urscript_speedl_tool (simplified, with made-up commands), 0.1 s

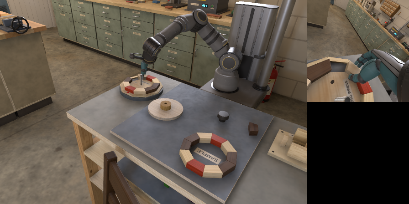R -46 489 1000, -20 98 1, 4 0 100, 33, tips 13 16 104, 18 61 105, 4 62 105. Base. Camera 535, 1 55 84, 100 -1 0

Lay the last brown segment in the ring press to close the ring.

speedl(in_tool([-0.068, -0.077, -0.057, 0.20, -0.09, -0.90]), a=5)
rq_move(115)
set_thumb([0.000, 0.000, 0.000])
set_index([0.000, 0.000, 0.000])
set_middle([0.000, 0.000, 0.000])
set_base([0.000, 0.000, 0.00])
